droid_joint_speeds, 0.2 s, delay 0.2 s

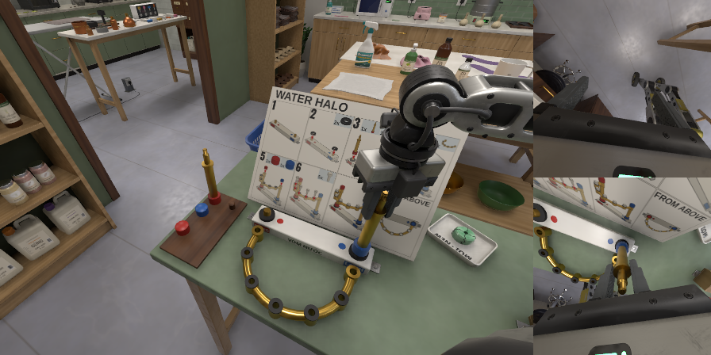R joints 102 86 -102 132 -89 90 -119, 305 -325 1014, 0 0 -100, -26 -96 0, 27. L joints 6 112 2 102 114 -93 12, 342 455 1150, 0 0 -100, 0 -100 0, 110. Torso joints 464. Base. Head -23 41. Camera 117 -33 1345, 69 -29 -66, -39 -92 0

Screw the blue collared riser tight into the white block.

[-0.12, 0.01, 0.12, 0.00, 0.00, 0.01, 2.07, 1.00, 0.00, 0.00, 0.00, 0.00, 0.00, 0.00, 0.00, 0.00, 0.000, 0.000, 0.000, 0.00, 0.00, 0.00]
